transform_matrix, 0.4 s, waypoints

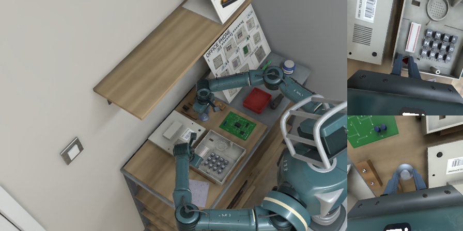R 600 -131 40, 0 0 -100, 2 100 0, 38. L 497 103 45, 1 -34 -94, -100 1 -1, 16. Base. Camera -26 770 1639, 38 -42 -82, -81 -59 -8
right matrix: -1.000 0.016 -0.002 0.600 0.016 1.000 0.000 -0.131 0.002 0.000 -1.000 0.040; gripper: 0.038
left matrix: -0.009 -1.000 0.008 0.497 -0.939 0.006 -0.343 0.103 0.343 -0.010 -0.939 0.045; gripper: 0.016
base: 0.000 0.000 0.000

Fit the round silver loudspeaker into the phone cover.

right matrix: -1.000 0.015 -0.002 0.600 0.015 1.000 0.000 -0.131 0.002 0.000 -1.000 0.040; gripper: 0.018
left matrix: -0.010 -1.000 0.008 0.497 -0.939 0.006 -0.343 0.103 0.343 -0.010 -0.939 0.045; gripper: 0.031
